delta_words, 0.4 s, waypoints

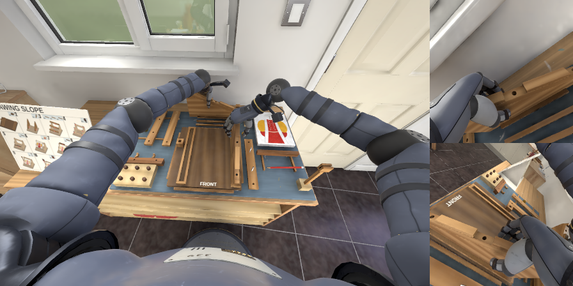R 93 452 399, -3 100 -2, -100 -3 1, 44, tips 15 18 125, 20 77 125, 4 76 125, -12 74 122, -27 77 109. L -32 491 658, 0 100 0, -5 0 -100, 17, tips 15 -30 125, 21 -62 126, 4 -61 125, -13 -61 122, -28 -61 109. Base. Head 6 52. Camera 1377, 0 79 61, 100 0 0

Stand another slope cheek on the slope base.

R right 21 up 53 near 27 tipaway 0 open 3t500498500i500501500m500502500r500503500l500504500 L down 1 tipaway 0 close 17t504467486i499515494m500507497r500505498l501503499 B500500500
